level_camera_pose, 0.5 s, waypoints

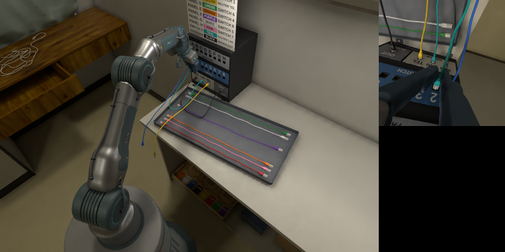R -48 781 1026, 24 93 26, -72 -1 70, 10. Base. Camera 1681, -7 77 64, 100 9 0
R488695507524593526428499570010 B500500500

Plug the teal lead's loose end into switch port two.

R490695509525593527428499569000
